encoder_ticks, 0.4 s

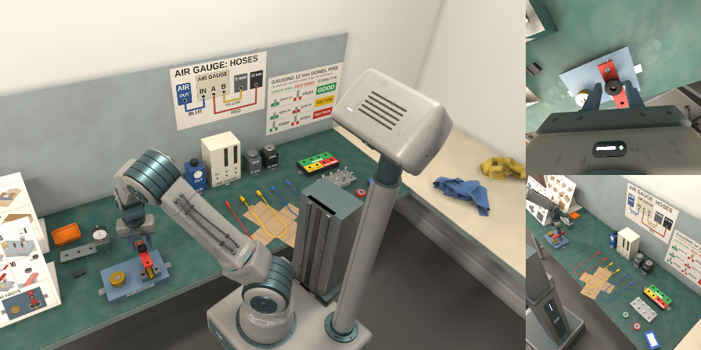R joints 54 39 -29 107 28 41 20, 182 -477 916, 0 0 -100, -87 48 0, 42. Torso joints 561. Base. Camera 460 385 1908, -53 -56 -63, -74 67 3
2660,2494,1721,3271,2366,2509,2278,42,561,0,0,2048

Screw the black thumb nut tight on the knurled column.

2766,2467,1862,3271,2228,2480,1819,42,561,0,0,2048
